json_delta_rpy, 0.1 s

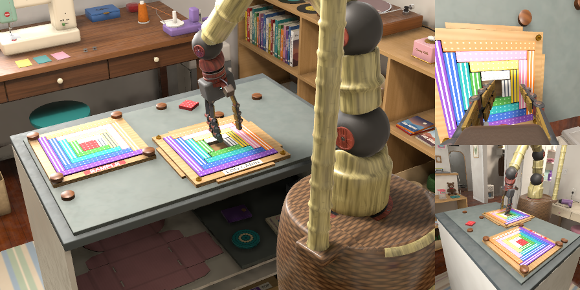R 512 -24 68, -4 -20 -98, -19 -96 20, 60. Base. Camera -697 990 920, 68 -54 -50, -64 -77 -3

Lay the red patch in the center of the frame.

{"arm": {"position": {"x": 14.6, "y": -4.2, "z": 2.8}, "rotation": {"roll": 0.7, "pitch": 0.0, "yaw": 2.1}}}
